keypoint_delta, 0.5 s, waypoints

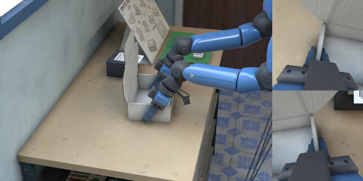R 52 949 1610, -52 85 12, 15 -5 99, 15. L 21 949 1390, -53 84 4, 15 5 99, 21. Base. Camera 976, -1 52 86, 100 2 0

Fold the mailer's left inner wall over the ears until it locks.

R502500497494498489498495519 L501499501497500504495497488 B500500500
